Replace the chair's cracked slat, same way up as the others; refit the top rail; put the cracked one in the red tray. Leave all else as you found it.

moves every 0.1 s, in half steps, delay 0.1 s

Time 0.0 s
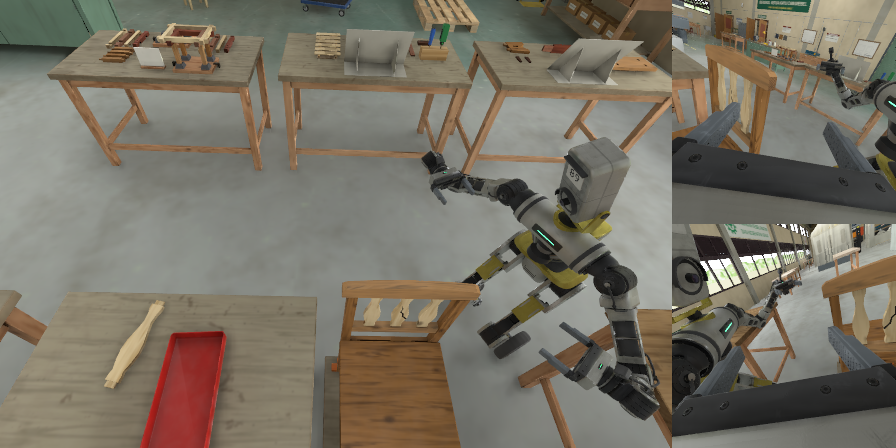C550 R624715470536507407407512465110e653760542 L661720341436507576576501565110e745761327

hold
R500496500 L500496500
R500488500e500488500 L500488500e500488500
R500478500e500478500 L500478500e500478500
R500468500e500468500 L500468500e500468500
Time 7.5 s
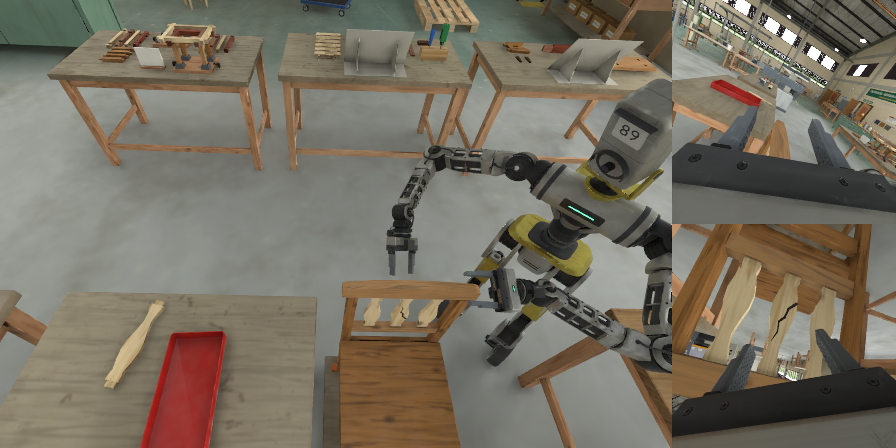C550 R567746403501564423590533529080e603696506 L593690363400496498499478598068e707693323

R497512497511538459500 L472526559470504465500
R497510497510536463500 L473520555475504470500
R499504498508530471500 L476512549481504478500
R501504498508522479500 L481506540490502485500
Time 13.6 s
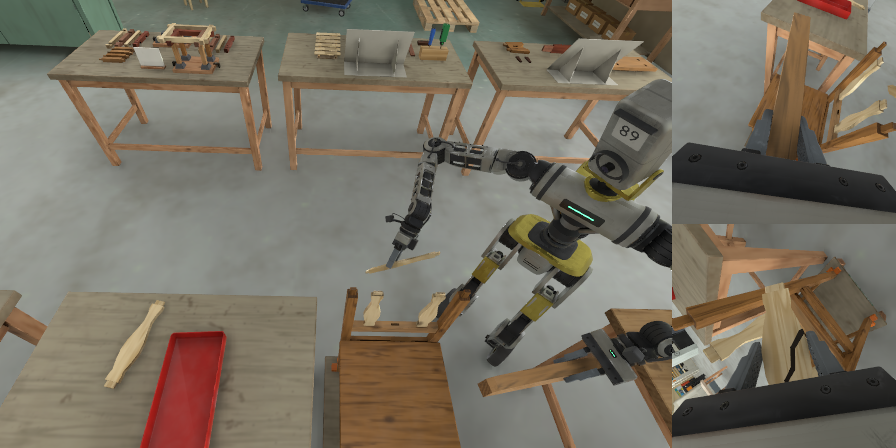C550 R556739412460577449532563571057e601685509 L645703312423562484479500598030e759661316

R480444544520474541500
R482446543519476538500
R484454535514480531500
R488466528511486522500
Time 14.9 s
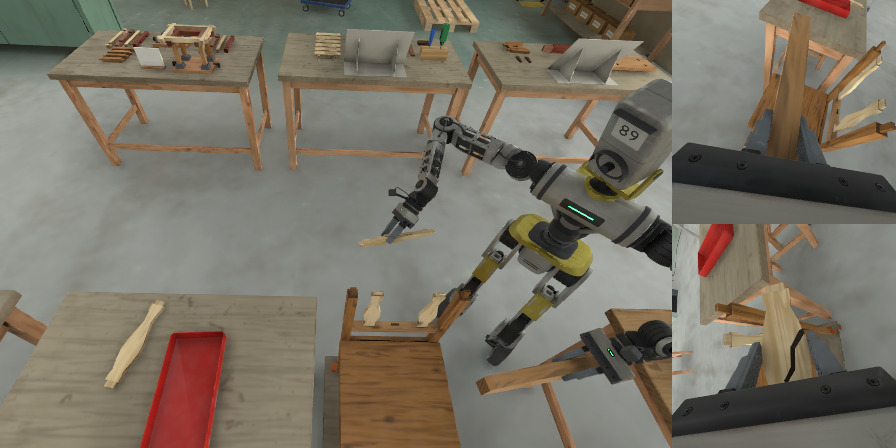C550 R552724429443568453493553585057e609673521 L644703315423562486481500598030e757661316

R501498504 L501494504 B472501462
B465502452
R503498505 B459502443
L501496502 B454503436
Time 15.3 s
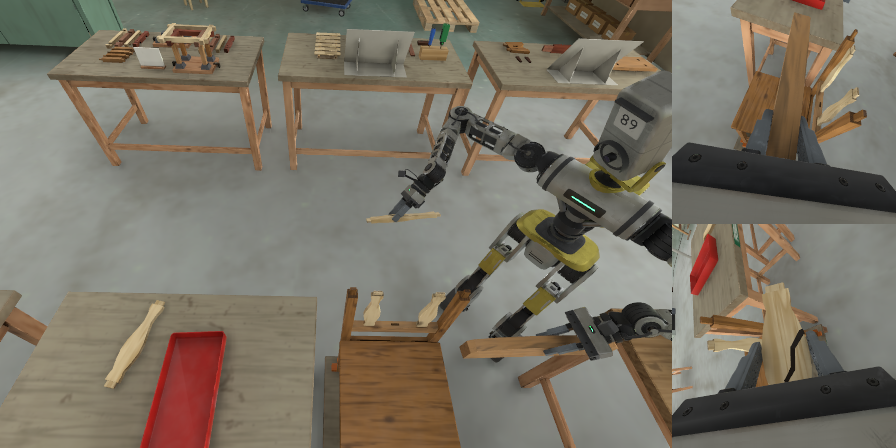C550 R564724461437568461505553585057e634672544 L638703335422562497496500600030e751661320

B450503430
B447504426
L502498501 B446504423
B446504422
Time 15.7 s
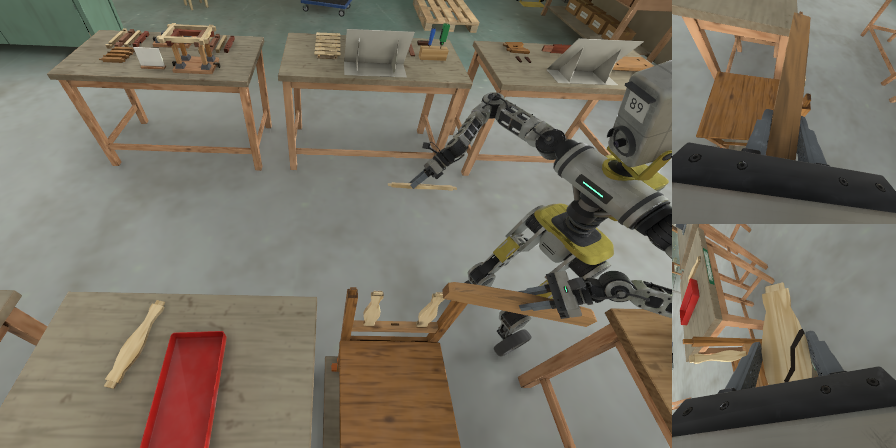C550 R592724507430568476524553581057e679672572 L636703368423562514518500598030e742661327

B446504424
R500500500 B448504427
B451503431
B455502437
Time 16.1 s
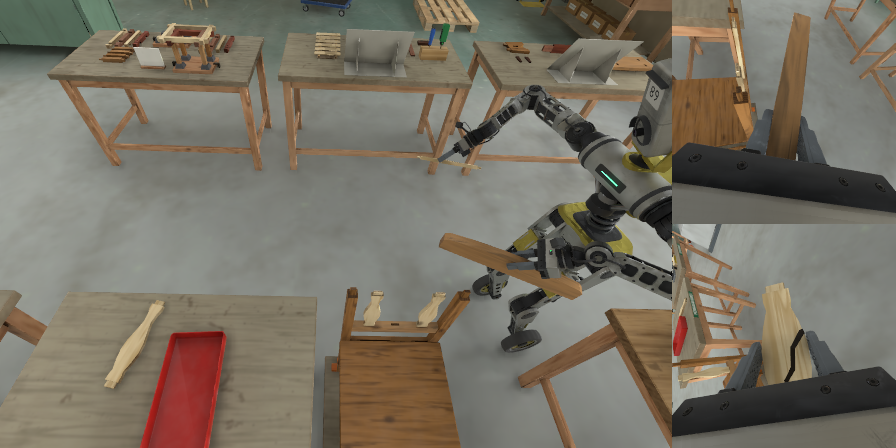C550 R630724545427567492541553574057e729672589 L641703400428562531540500592030e735661336

B460502445
B467502453
R499498498 L501498496 B474501463
B482500474
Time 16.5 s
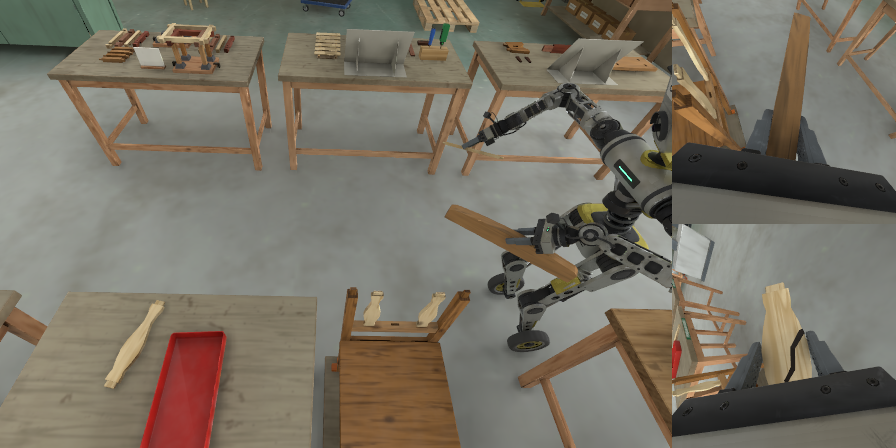C550 R659724565426567503552553567057e763672594 L648703419433562541553500585030e732661343

R497500497 B490500485
L499498498
B504500500
B511500500
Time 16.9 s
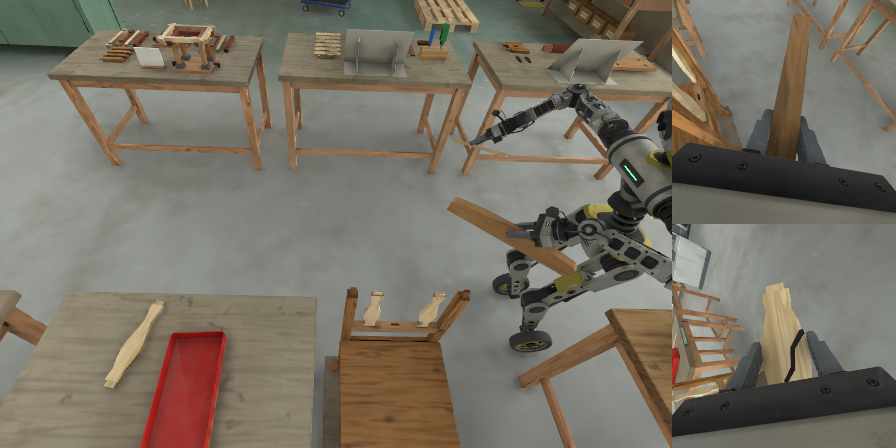C550 R663724568426567505553553566057e768673594 L649703422434562543555500584030e732661344

L500498500 B517500499
B523500499
B528500498
B533500498
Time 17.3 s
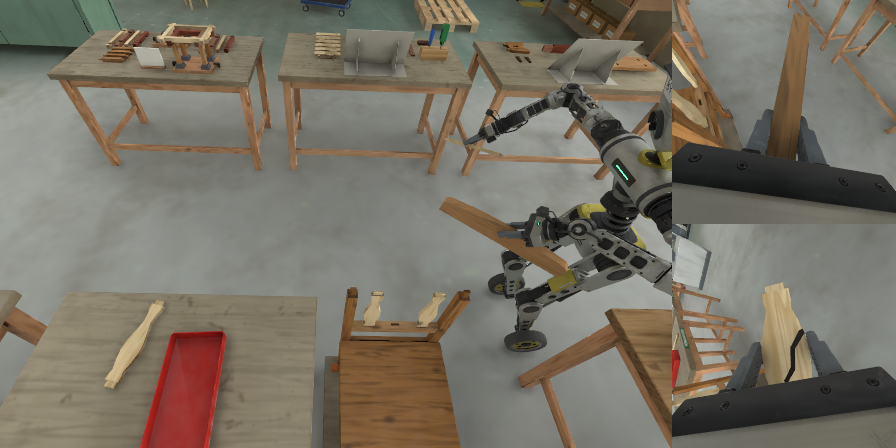C550 R654724568426567506554553565057e759673595 L639703423435562543555500583030e722661344

B539500498
B544500498
B549500497
B553500497
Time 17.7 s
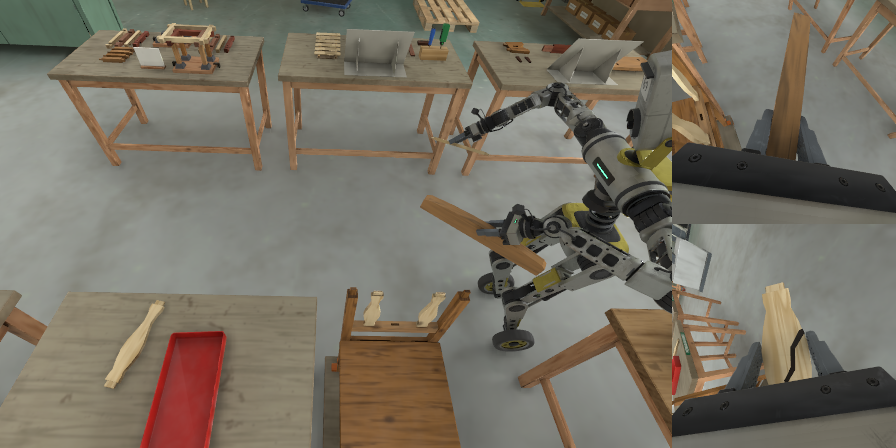C550 R635724570426568506554553565057e741673595 L620703425435562544556500583030e702661345

B557499497
B561499497
B564500496
B567500496
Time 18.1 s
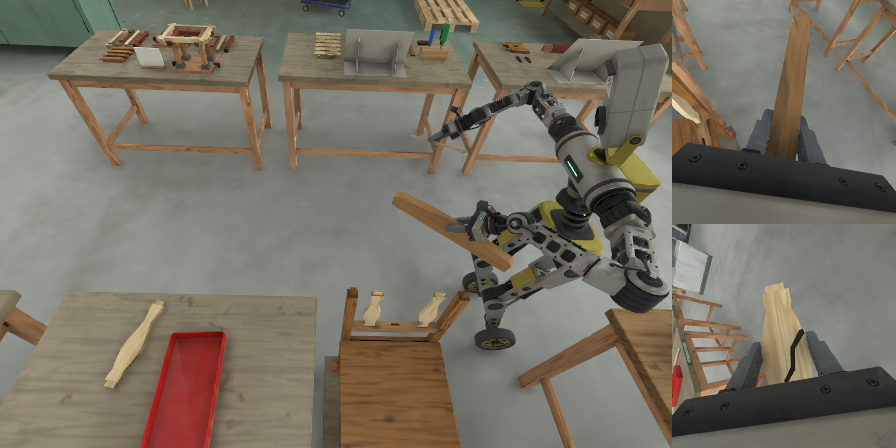C550 R610724573427568507555553564057e715673597 L593703428435562545557500582030e674661347

B569500496
B570500497
B571500497
B572500496
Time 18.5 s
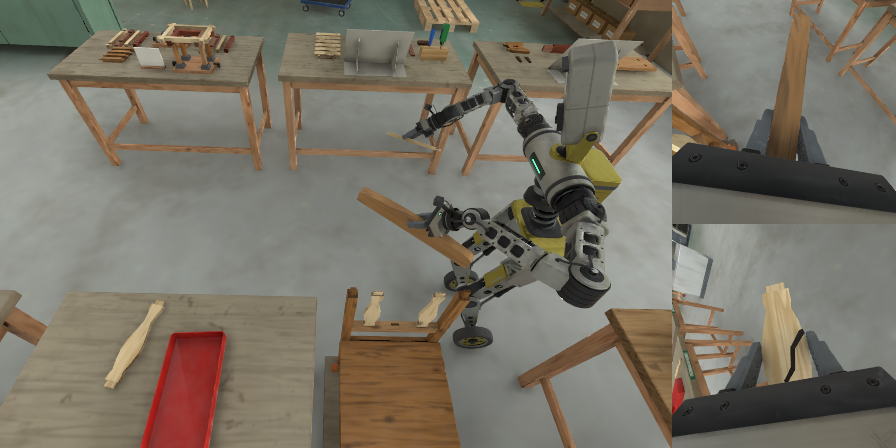C550 R580724576427568508556553564057e686673599 L562703431436562545558500582030e642661350

B573500496
B572499496
B571499496
B570500496
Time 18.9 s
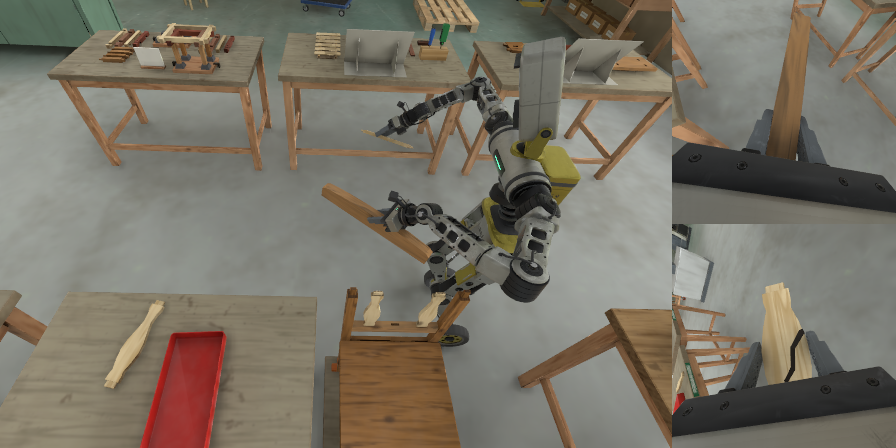C550 R549724579427568509557553563057e656673601 L529703435437562546559500581030e608661353

B568500496
B565500497
B562500497
B559500497
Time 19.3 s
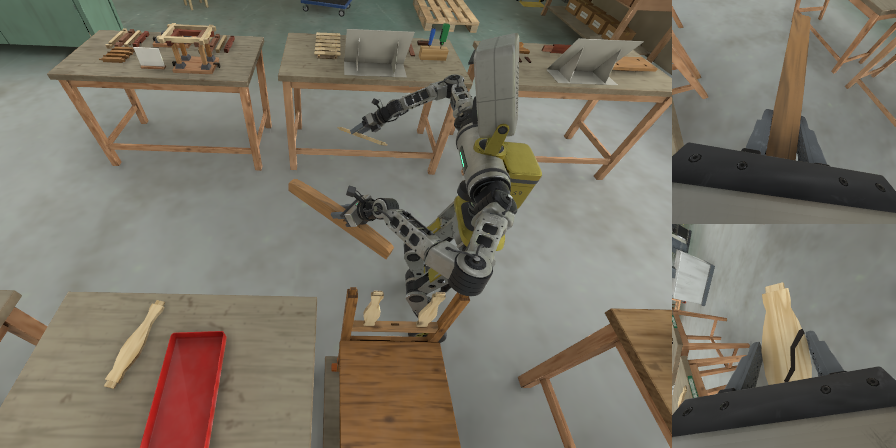C550 R522724583427568509557553563057e628673603 L500703438437562547559500580030e578661355

B556500497
B552500497
B547500497
B542500498
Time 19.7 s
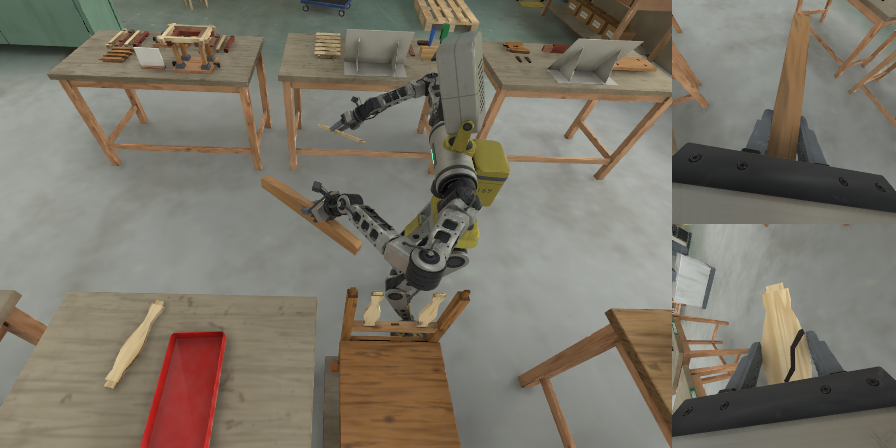C550 R499724586427568510558553562057e606673605 L476703442437562547560500580030e554661358

B537500498
B531500498
B525500499
B520500499
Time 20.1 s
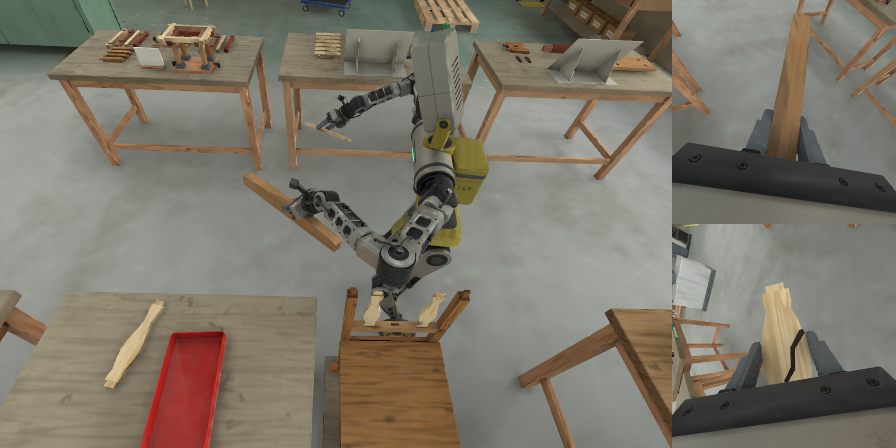C550 R486724588427568511558553562057e593673607 L462703444438562548561500580030e539661360

B514500499
B508500500
hold
hold
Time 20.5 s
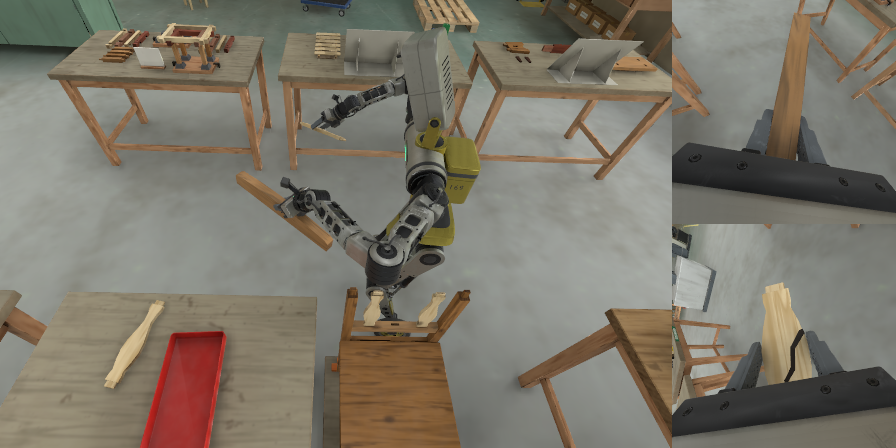C550 R482724588427568511558553562057e588673607 L458703444438562548561500580030e535661360

hold
hold
hold
L495510472499492498500
L491524442497486495500
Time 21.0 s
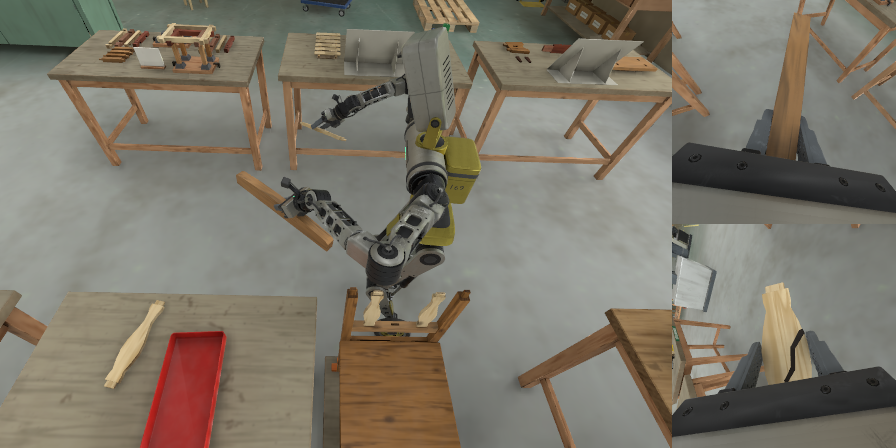C550 R482724588427568511558553562057e589673607 L458703444438562547560500580030e536661360

L486538415496480493500
L481544402494474492500
L479546395496472493500
L480546393495472495500
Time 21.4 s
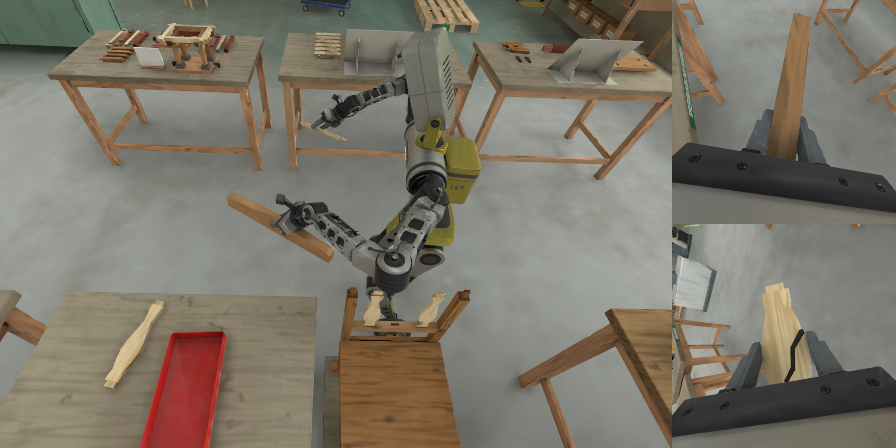C550 R482724588427568511558553562057e589673607 L454712424434567534546500589030e542665355

L482548391497472497500
L482548391499472498500
L480546391501472498500
L480546391500472500500e513506497
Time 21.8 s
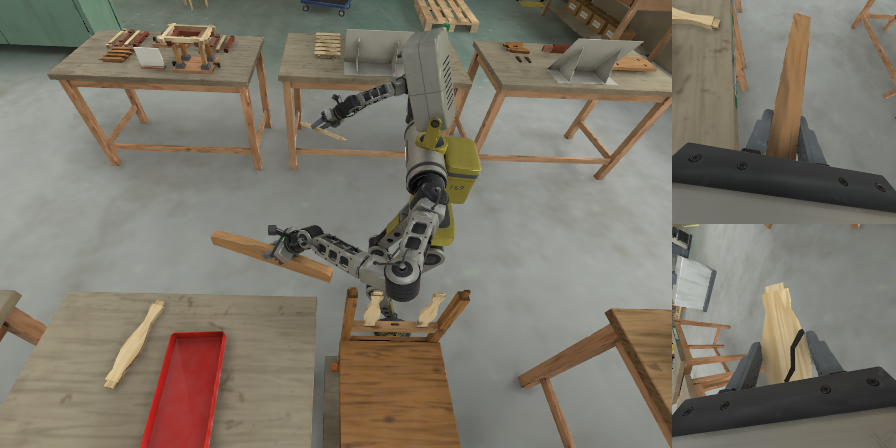C550 R482724588427568511558553562057e589673607 L449723400431570519526500597030e548669353

L483544394498476499500
L485542403498478499500
L487540418499478498500
L492536440499482498500
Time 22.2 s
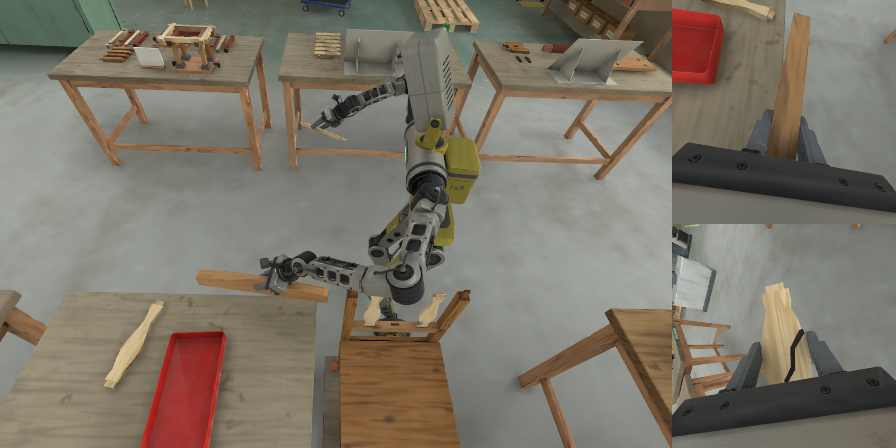C550 R482724588427568511558553562057e589673607 L445734378429570505507500600030e548671353

L496536470501490498500
L500540492
L502536501
L501526502
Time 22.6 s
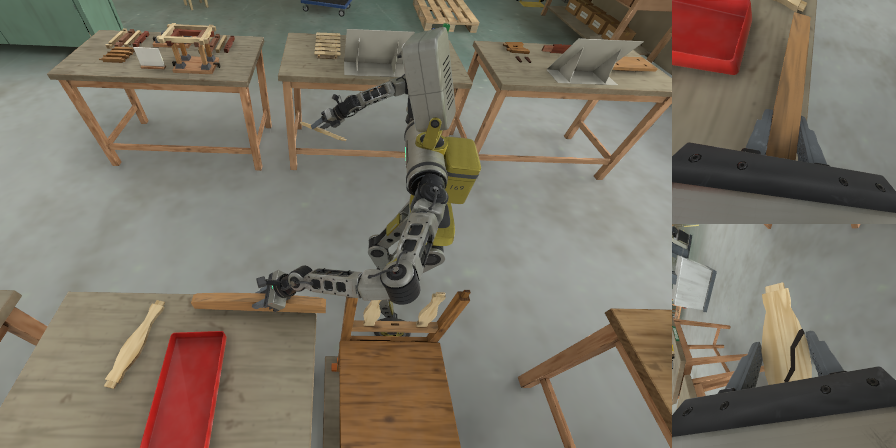C550 R482724588427568511558553562057e589673607 L444743372430571500501500600030e545673354

L501512502
hold
hold
L502504501500500500540
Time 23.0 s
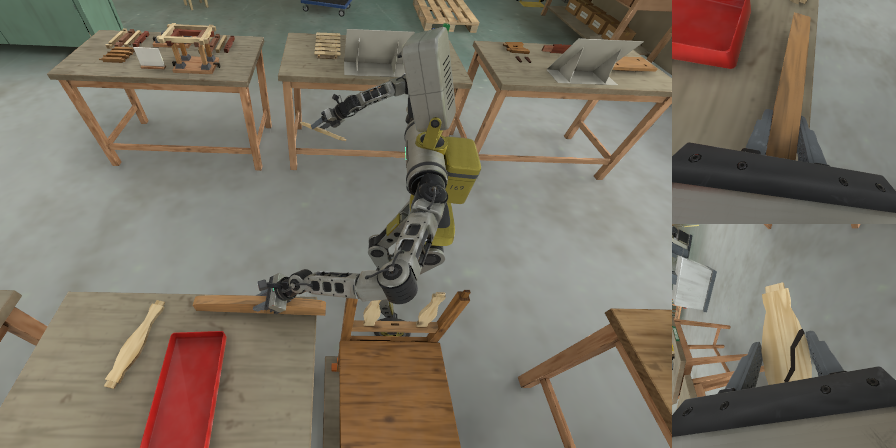C550 R482724588427567511558553562057e589673607 L444745372429571500501500600030e544673354

L502504501500500500540
L500502500500500500536
hold
hold
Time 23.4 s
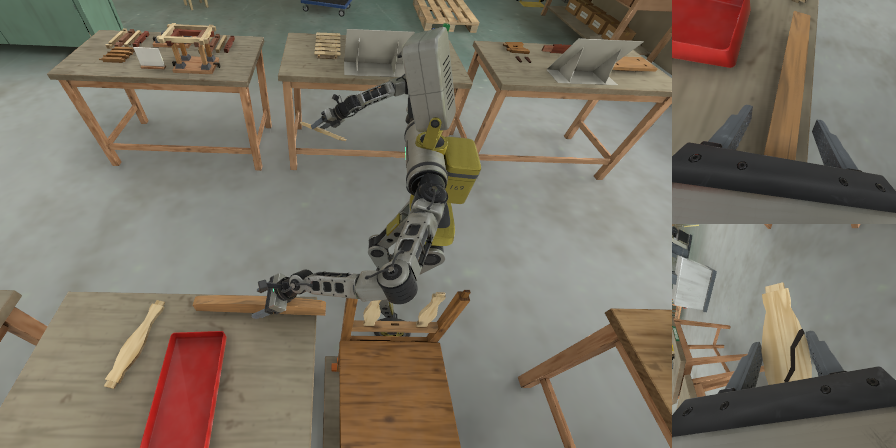C550 R482724588427568511558553562057e589673607 L444746372429571500501500600080e544673354

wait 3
L504474499
L511448499
L513440499499498498500
L510446501499496498500
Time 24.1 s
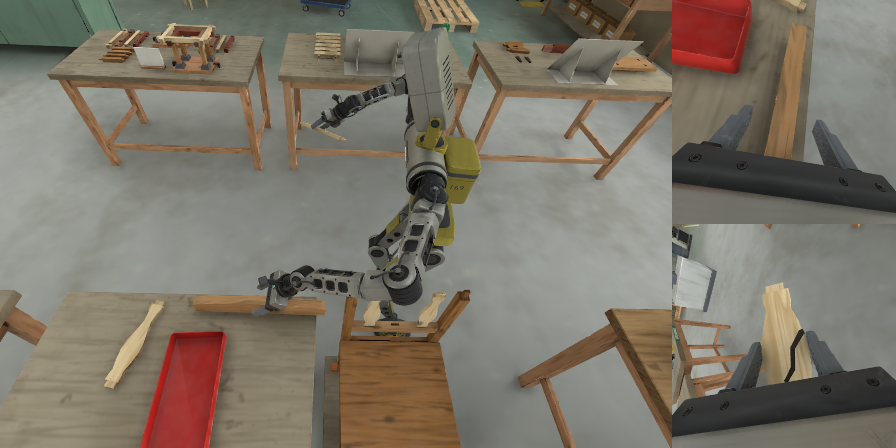C550 R482724588427567511558553562057e589673607 L446737372430571500500501600080e549671353

L506462500500484494500
L507478498501468490500
L504484501498456491500e467486514
L504484501496446493500e455484519
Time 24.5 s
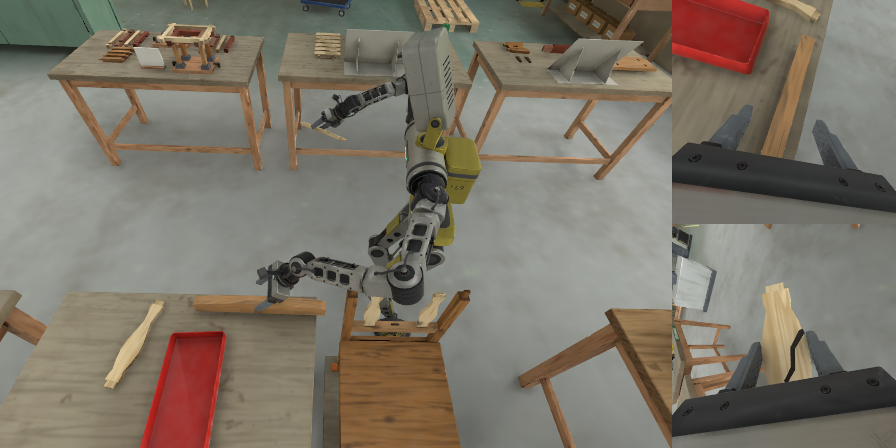C550 R482724588427567511558553562057e589673607 L447731372436575485479502598080e547669353

L505482504496442501500e452486522
L507482506494444507500
L506480508493446511500
L506480510491450510500
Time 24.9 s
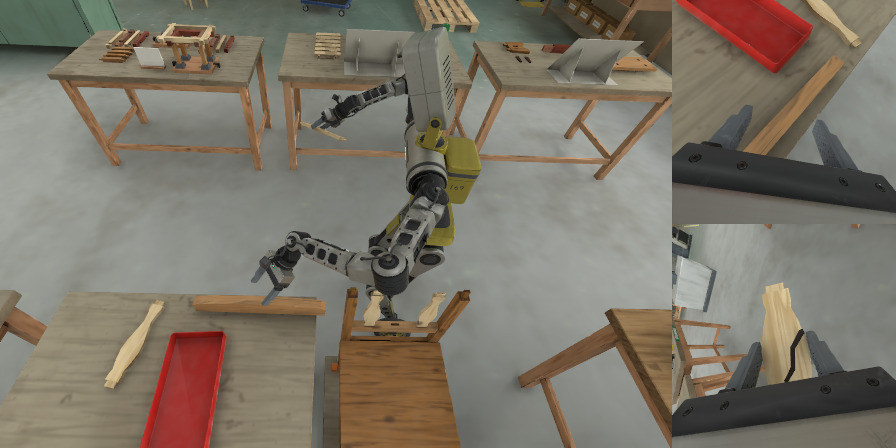C550 R482724588427568511558553562057e589673607 L449726373445571456440504580080e536667359

L504482509491460510500
L504484507494470509500
L503492505496484505500
hold
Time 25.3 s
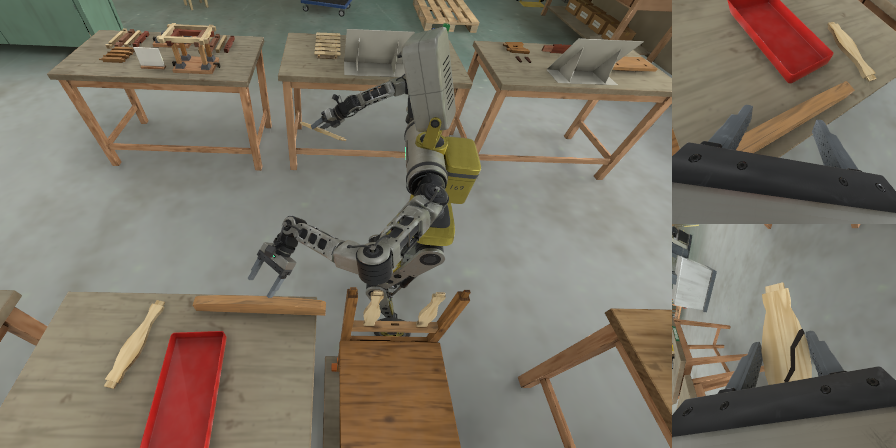C550 R482724588427568511558553562057e589673607 L449723375453566441423503564080e529666364

L500500500500500500500
hold
hold
B504500501
B513500504
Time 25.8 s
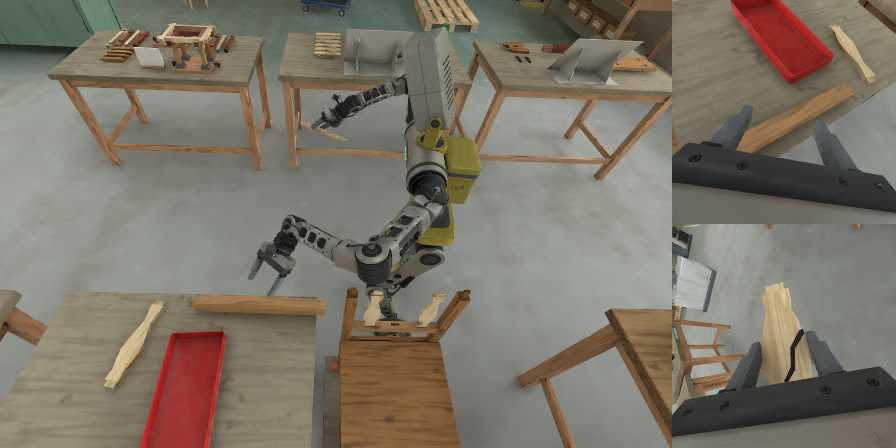C550 R482724588427567511558553562057e588673607 L449723375453566441423503564080e529666364

B523500507
B532500509
B540500511
B547501513
